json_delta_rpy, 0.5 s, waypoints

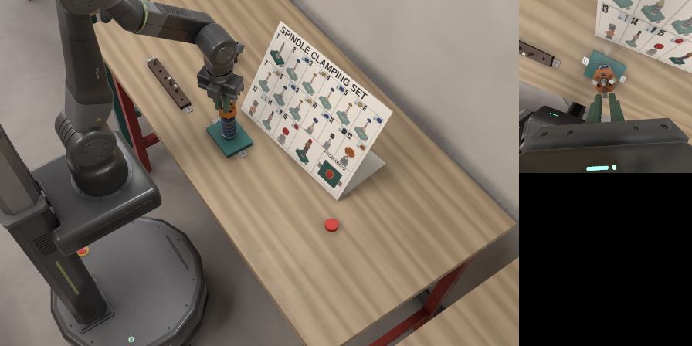R 411 -70 1022, 0 1 -100, 51 -86 0, 13. Base. Camera -72 -977 2249, 30 46 -83, 83 -55 0

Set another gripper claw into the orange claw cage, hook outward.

{"arm": {"position": {"x": 0.0, "y": 11.8, "z": 26.6}, "rotation": {"roll": 0.0, "pitch": 0.0, "yaw": 1.0}}, "base": {"forward": 0.0, "left": 0.1, "turn_left": 0.0}}
